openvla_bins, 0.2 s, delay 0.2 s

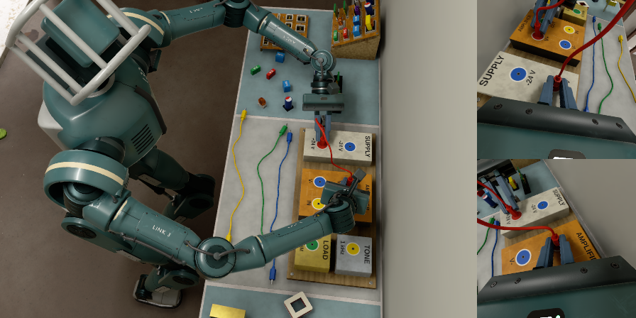R 292 64 1356, 30 -33 90, 94 25 -23, 14. L 235 -61 1434, 0 99 11, -100 0 7, 14. Base. Camera 2070, -5 -52 -85

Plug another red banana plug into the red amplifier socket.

128 129 129 127 128 129 1 128 129 129 128 128 128 1 128 128 128
